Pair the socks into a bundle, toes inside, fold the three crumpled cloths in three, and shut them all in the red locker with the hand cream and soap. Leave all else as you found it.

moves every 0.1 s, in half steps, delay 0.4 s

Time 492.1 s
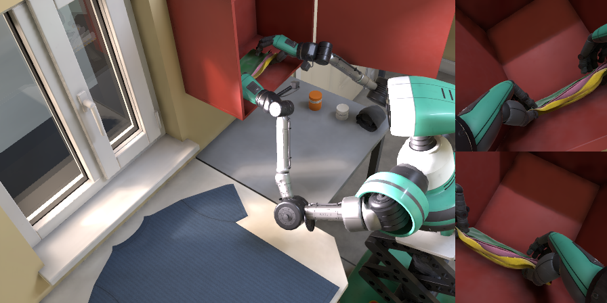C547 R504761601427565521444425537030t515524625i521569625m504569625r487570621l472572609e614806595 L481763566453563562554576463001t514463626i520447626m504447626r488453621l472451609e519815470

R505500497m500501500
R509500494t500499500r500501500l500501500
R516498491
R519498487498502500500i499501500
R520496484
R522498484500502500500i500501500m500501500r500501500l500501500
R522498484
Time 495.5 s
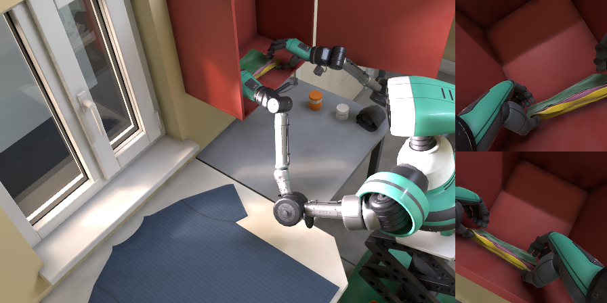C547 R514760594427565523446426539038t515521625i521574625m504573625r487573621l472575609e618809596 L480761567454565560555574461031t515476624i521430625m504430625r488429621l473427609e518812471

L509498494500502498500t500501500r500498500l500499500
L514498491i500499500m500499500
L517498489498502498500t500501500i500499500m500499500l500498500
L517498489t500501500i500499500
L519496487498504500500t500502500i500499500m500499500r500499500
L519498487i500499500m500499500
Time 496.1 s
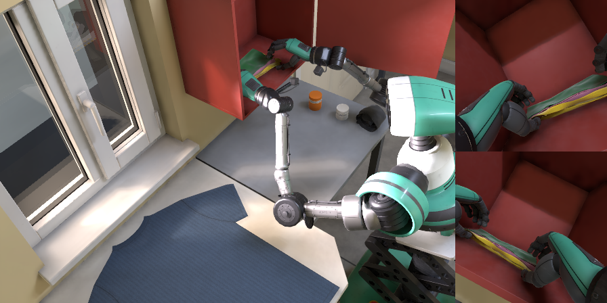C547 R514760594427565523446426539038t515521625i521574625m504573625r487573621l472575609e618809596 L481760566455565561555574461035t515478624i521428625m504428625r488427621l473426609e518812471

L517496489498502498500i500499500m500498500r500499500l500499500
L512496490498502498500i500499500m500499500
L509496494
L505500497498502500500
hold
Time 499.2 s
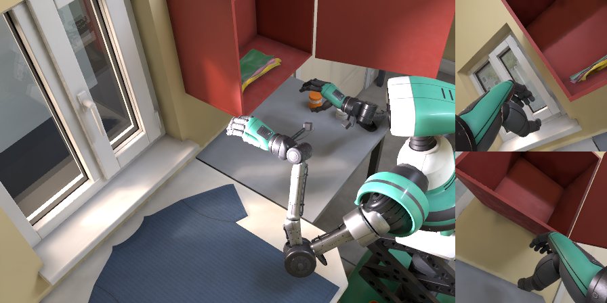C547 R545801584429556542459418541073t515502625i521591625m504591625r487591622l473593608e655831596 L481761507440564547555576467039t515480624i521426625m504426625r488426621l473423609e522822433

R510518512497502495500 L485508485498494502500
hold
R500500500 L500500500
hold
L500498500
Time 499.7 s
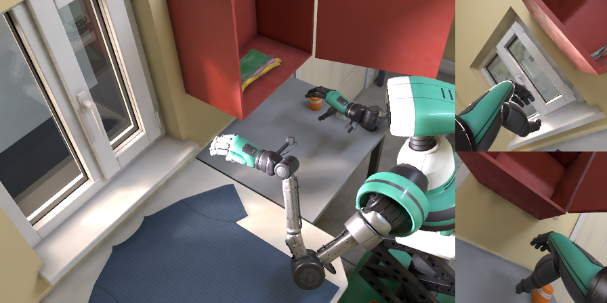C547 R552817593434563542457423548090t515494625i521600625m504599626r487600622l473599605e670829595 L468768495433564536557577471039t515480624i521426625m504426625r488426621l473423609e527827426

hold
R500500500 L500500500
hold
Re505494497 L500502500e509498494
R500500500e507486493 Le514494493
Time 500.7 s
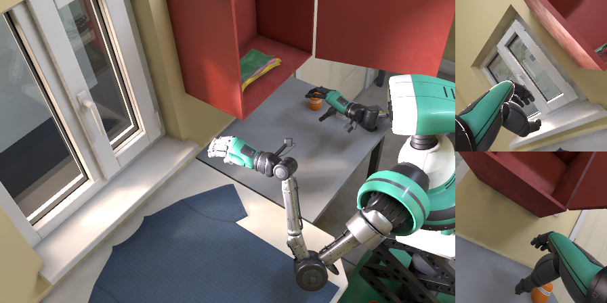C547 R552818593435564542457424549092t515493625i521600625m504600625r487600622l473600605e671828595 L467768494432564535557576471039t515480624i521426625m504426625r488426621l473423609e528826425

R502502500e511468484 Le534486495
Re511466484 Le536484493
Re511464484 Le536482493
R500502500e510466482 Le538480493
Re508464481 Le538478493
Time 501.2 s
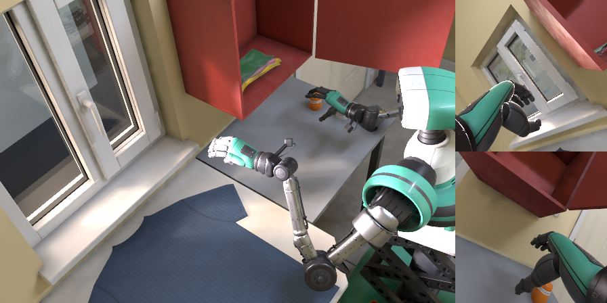C547 R552818593435564542457424549092t515493625i521600625m504600625r487600622l473600605e673821592 L467768494432564535557577471040t515480624i521426625m504426625r488426621l473423609e535824423

Re508464481 Le538476491
Re508464481 Le536474493
Re506466483 L500500500e536474493
Re504466482 L500500500e534474495
Re504468482 Le533472497
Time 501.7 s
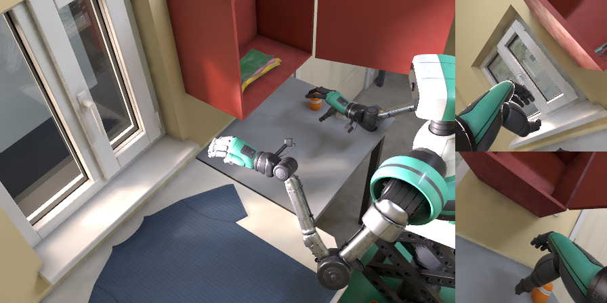C547 R552819593435564542457424549092t515493625i521600625m504600625r487600622l473600605e676812587 L467769494432564535557576470040t515480624i521426625m504426625r488426621l473423609e544819421

Re504466482 Le533472497
R502500500e502466482 L500498500e531470496
Re501466484 Le531470496
Re499468484 Le531470496
Re497468483 Le529470498
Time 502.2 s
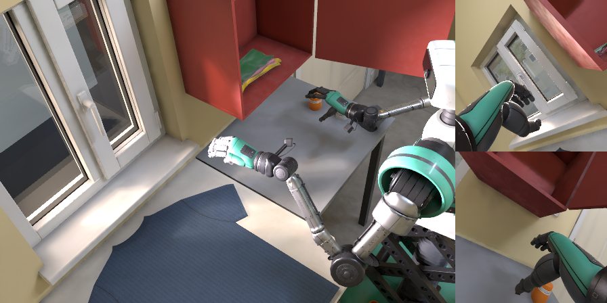C547 R552819593435564541457424549092t515493625i521600625m504600625r487600622l473600605e677802582 L467769495432564535557576470040t515480624i521426625m504426625r488426621l473423609e554811420

Re497468485 Le529470498
R500498500e497468485 L500500498e527470499
Re495468485 Le525468499
Re495472487 L500498500e522472500
Re496476489 Le518478502
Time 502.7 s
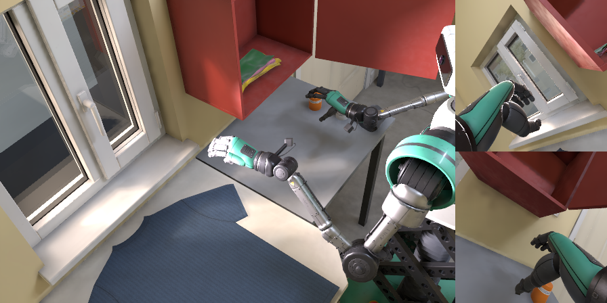C547 R552819593435564541457424549092t515493625i521600625m504600625r487600622l473600605e677793578 L467768495432565535557576470039t515480624i521426625m504426625r488426621l473423609e562803419

Re498482491 Le512482500
R502498500e497486493 Le510486500
Re499488496 L500498500
hold
hold
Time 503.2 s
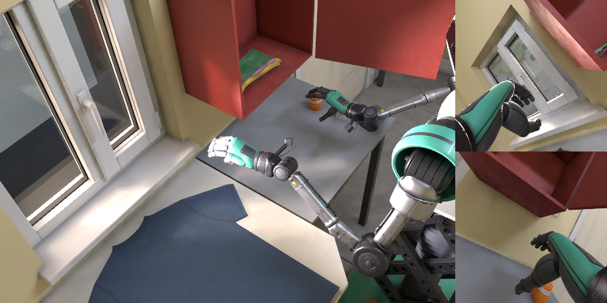C547 R552819593435564541457424549092t515493625i521600625m504600625r487600622l473600605e676786574 L467768494432565535557576470039t515480624i521426625m504426625r488426621l473423609e568796419

hold
hold
hold
R500496500
hold
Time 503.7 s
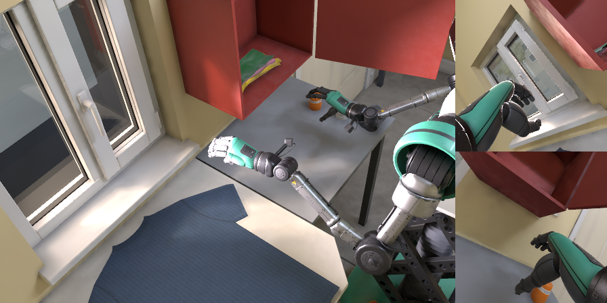C547 R552819593435564541457424549092t515493625i521600625m504600625r487600622l473600605e676783573 L467769494432565535557576470039t515480624i521426625m504426625r488426621l473423609e570793419

hold
R498498500e508518473
R498498498e515536448
Re515542436
Re512542433
Re506540430
R500500500e501536425
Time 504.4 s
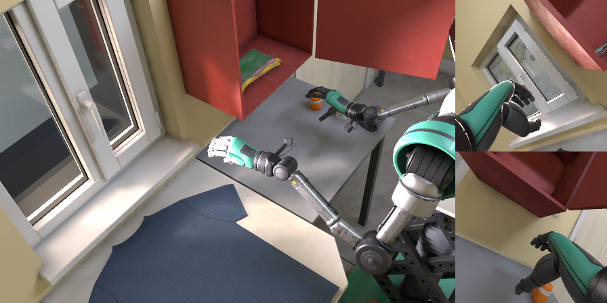C547 R552818593435564541457425549092t515493625i521600625m504600625r487600622l473600605e676785571 L467768495432565535557576470039t515480624i521426625m504426625r488426621l473423609e570793419

Re496534420
Re488530416
Re483524415
Re478518416
R500500498e473514421
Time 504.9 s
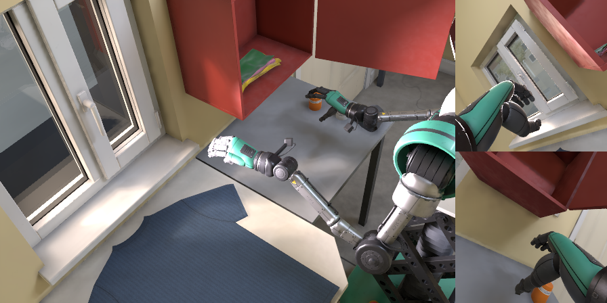C547 R552818593435564541456425549092t515493625i521600625m504600625r487600622l473600605e678795552 L467768494432565535557576470039t515480624i521426625m504426625r488426621l473423609e570793419

Re480508447
R500498500
hold
hold
hold
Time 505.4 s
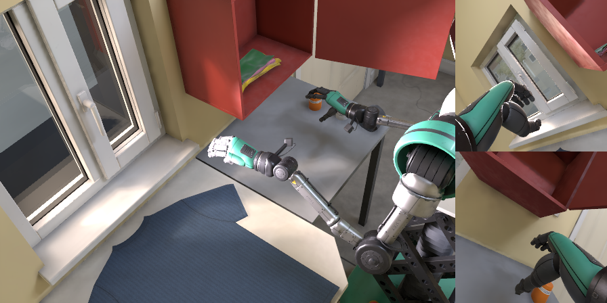C547 R552818593435564542457424549092t515493625i521600625m504600625r487600622l473600605e673801531 L467768494432565535557576470039t515480624i521426625m504426625r488426621l473423609e570793419

R512502492496500499500t500499500i500501500m500502500r500502500e520498512
R526506485495500497500t500497499i500502500m500503500r500503500l499502499e540494526
R540508482493502493500e553492531
R549512479491502492500t500497499i500502499m500503499r500502500l500503498e557490520
R554514476491502492500i500501500m500502500e557490510
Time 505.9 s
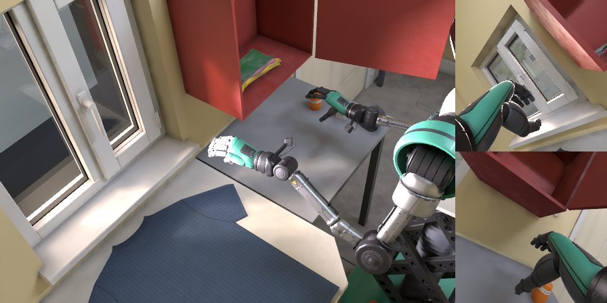C547 R552818593435564542457424549092t515493625i521600625m504600625r487601622l473600605e672802528 L467768494432565535557576470039t515480624i521426625m504426625r488426621l473423609e570793419

R556514477492502490500i500502500m500502500r500502500l500503498e556486503
R555516481490502490500t500499500i500502500e553486502
R552516486489502492500e550484504
R552518494491500492500t500499500m500501500r501501500
R555516501491500492500
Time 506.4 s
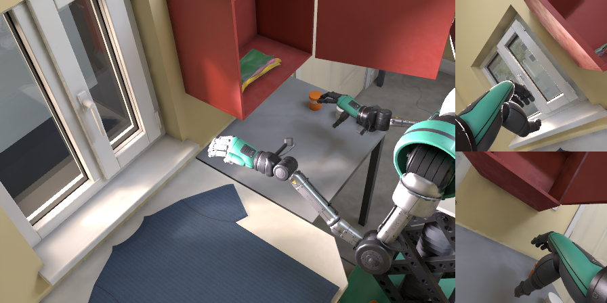C547 R565822587440571538453431555096t515490624i521604625m504604625r487604622l473600605e685799533 L467768494432565535557576470039t515480624i521426625m504426625r488426621l473423609e570793419

R560518508491502492500 L500498500
R561520512490502490500i500501500l499504498
R560518516491500492500
R556516517491500492500
R546514515493500494500t500499500m500501500r500501500
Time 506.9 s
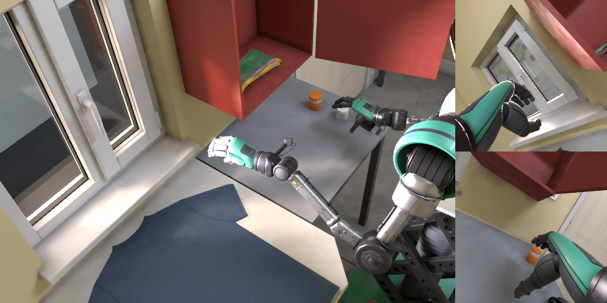C547 R580827584446578531449440562096t515489623i521605624m504606625r488606622l473600604e699795534 L467768494432565535557576470039t515480624i521426625m504426625r488426621l473423609e570793419

R532510513497500495500
R517506506498500498500
hold
hold
hold
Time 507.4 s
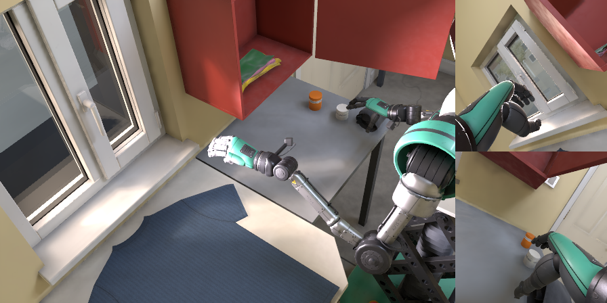C547 R594832588452584525445448566096t515488623i521605625m504606625r488607622l472604602e711787538 L467768494432565535557576470039t515480624i521426625m504426625r488426621l473423609e570793419

R511500508499500496500
R521502518495498493500
R527504526494496491500e521460557
R532506531492494490500
R534508533492494490500
R532508531490496488500
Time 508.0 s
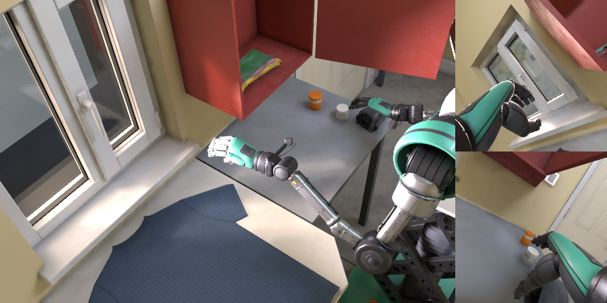C547 R596832589453585525445450566096t515488623i521605625m504606625r488607622l472604602e713785539 L467768494432565535557576470039t515480624i521426625m504426625r488426621l473423609e570793419

R524510523490496488500
R517512518492496488500
R510514512492496490500
R505514507492498490500
R501518504494498491500
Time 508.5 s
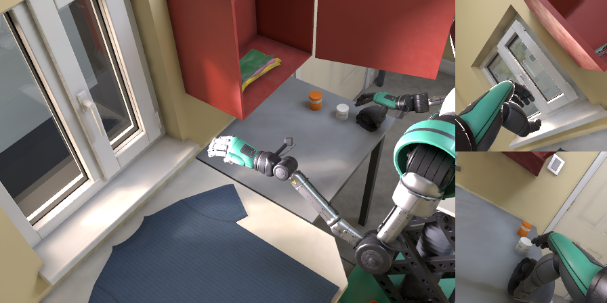C547 R605834596460590516438460567096t515488623i521605625m504606625r488607622l472604602e719773554 L467768494432565535557576470039t515480624i521426625m504426625r488426621l473423609e570792419

R499522506494498491500
R499524504493498493500
R499522504493500493500
R500518502495500495500
R500514502496500497500
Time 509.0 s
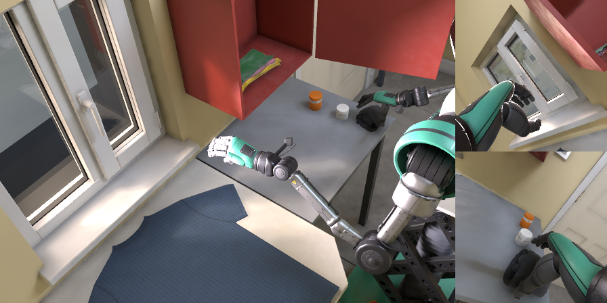C547 R608839599468595508432472568096t515488623i521605625m504606625r488607622l472604602e717767564 L467768494432565535557576470039t515480624i521426625m504426625r488426621l473423609e570792419

hold
hold
hold
R500500502t500504501i500499500m500499500r500495500l500497502
Rt500508502i500496501m500498500r500493500l500495503
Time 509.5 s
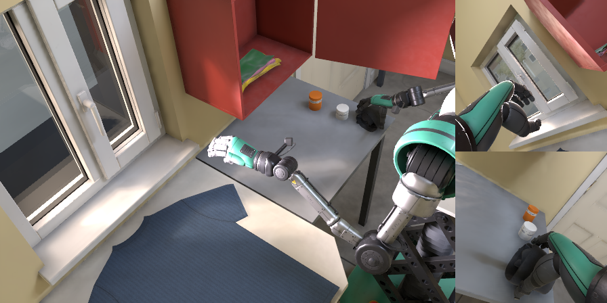C547 R608844599474596503430479569096t515488623i521605625m504606625r488607622l472604602e714767568 L467768494432565535557576470039t515480624i521426625m504426625r488426621l473423609e570792419

Rt500505502m500495500r500496500l500497502
R500500500t500502501i500502499m500501500r500498500l500498501
Rt500506501i500502499m500499500r500498500
R502500500t500513502i500499500m500498500l500499500
R502502502t500517503i500496501m500495501
Rt500514501m500495500r500498500
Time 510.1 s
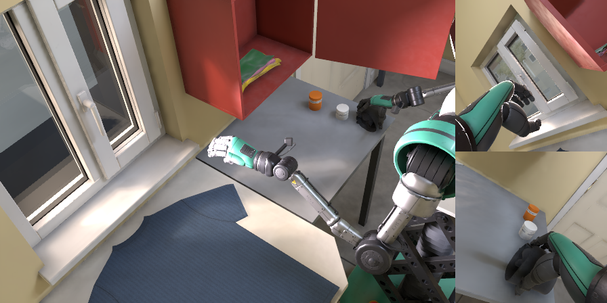C547 R608845600474596503430479569093t515493624i520598627m504604625r488601622l472600605e714767568 L467768494432565535557576470039t515480624i521426625m504426625r488426621l473423609e570792419

Rt500509500i500499500l500501499
R500500500m500498500
R500500502502500500500t500502499i500499499m500499500r499498500l499502499
R502500502t500503499i500500499m500498500l499502499
Ri500501499m500498500r500498500
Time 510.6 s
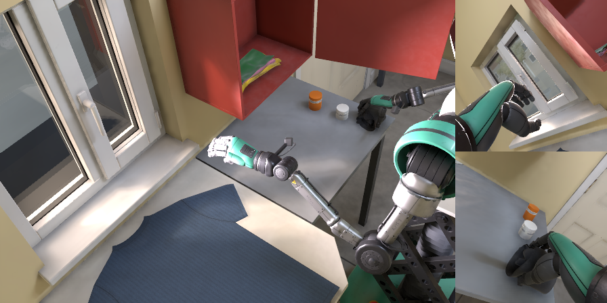C547 R608845600474596503430479569073t516509627i520593628m504600626r488599622l473596607e713767568 L467768494432565535557576470039t515480624i521426625m504426625r488426621l473423609e570792419

R500500500500500502500t500503499i501501498m500497500r500497500l499501500
Rt500504499i501500498m500496500r500496500l499500500
R500502500502500502500t500504499i500498498m500495500r500495500l499499501
Rt500508498i500493498m500491500r500491500l500493502
R500500500502500500500t500509497i500491498m500490499r500490500l500491502
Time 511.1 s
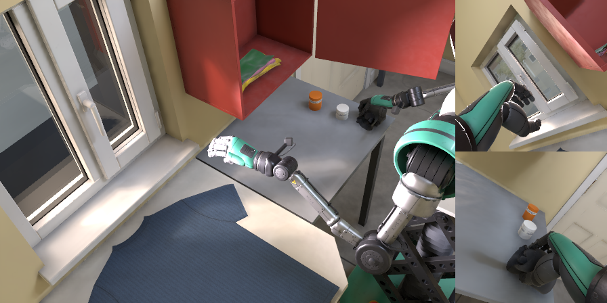C547 R608845600474596503430478569062t516515626i520586629m504597626r487596622l473594607e714768567 L467768494432565535557576470039t515480624i521426625m504426625r488426621l473423609e570792419

R500500502504500503500t500510497i500491498m500490499r500490500l500491501
Rt500510498i500490499m500490499r500489500l500492499
R502500500502502502500t500509498i500492499m500491499r500491500l500493498
R502500500504502503500t500506500m500493500r500492500l500494499
R500500500503500505500t500505499i500495499m500494500r500493500l500495500
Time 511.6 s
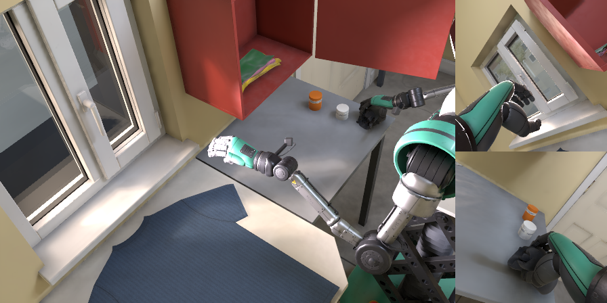C547 R608846600472596504431477568046t516523624i521580626m504587625r487587622l473586610e714769566 L467768494432565535557576470039t515480624i521426625m504426625r488426621l473423609e570792419

R500500500503500505500t500501500r500494500l500495500
R500502500504502503500t500504499i500495500m500496500r500495500l500496500
R500502502504502503500t500502500m500497500r500496500l500496500
R500500500504500503500t500506499i500495500m500496500r500497500
R500500500504500503500t501508498i500494499m500496499r500497500l500497500
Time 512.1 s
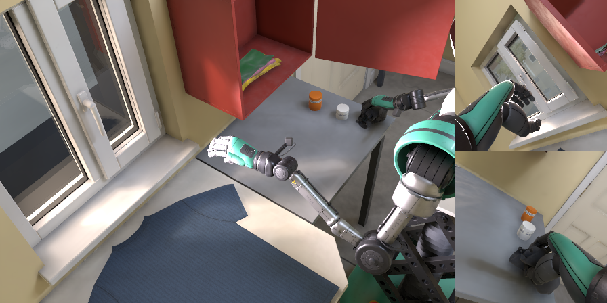C547 R608846601469595507432473568024t516533622i521570624m504575625r487573622l473575609e715771563 L467768494432565535557576470039t515480624i521426625m504426625r488426621l473423609e570792419

R500502500501500504500t501509498i500494499m500496500r500497500
R500502500501500504500t501509498i500494499m500496500r500496500l500497500
R500500500i500494499
R500500500502502500500t500508497i500493498m500496499r500496499l500497500
Rt500509497i499492498m500495499r500496499
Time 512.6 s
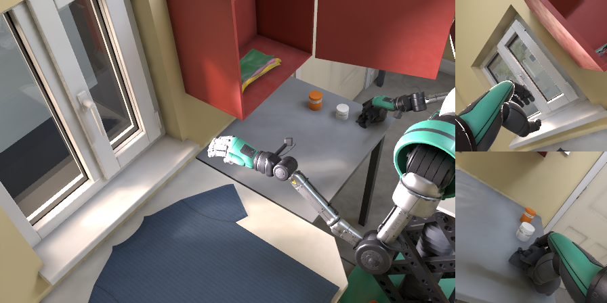C547 R608846601467594510433469568017t516536622i521566625m504570625r487568622l473569609e715774559 L467768494432565535557576470039t515480624i521426625m504426625r488426621l473423609e570792419

Rl500498500
hold
Rt501510497
Ri500492498l500499500
Rr500497500
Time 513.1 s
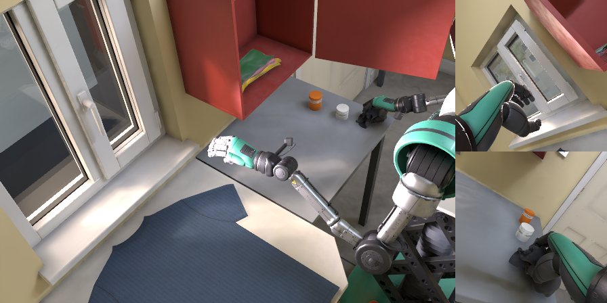C547 R608846601465593512434467568014t516537622i521565625m504568625r487565622l473565609e715775557 L467768494432565535557576470039t515480624i521426625m504426625r488426621l473423609e570792419

Rm500496499
R500500500
R500494500502500502500
R498486498t501511497
R497480495502502502500e506496499
R497474495503502505500i500492498r501497499l500499500e507496497
R495474495505502505500t501510497m500496499
R493474493505504505500t501508497i500493498
R490474490503504505500t501507498l500499500
